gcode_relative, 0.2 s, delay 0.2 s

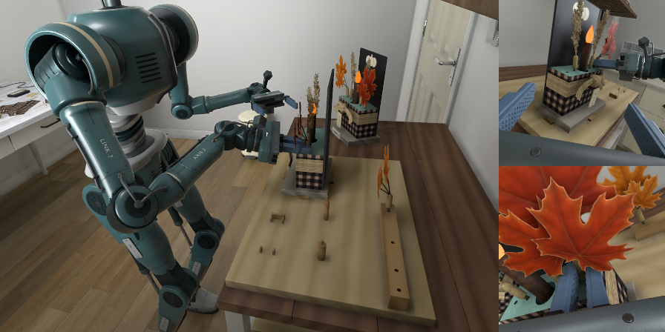R 511 -17 162, 95 23 -20, 15 -93 -34, 10. L 388 243 164, 58 -82 1, -82 -58 -1, 110. Base. Camera 594 -761 545, -27 82 -50, 96 27 -7

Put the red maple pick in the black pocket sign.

T1 G91 G1 X-0.6 Y1.0 Z0.0 A0.3 B-1.8 C-0.7 S25.5
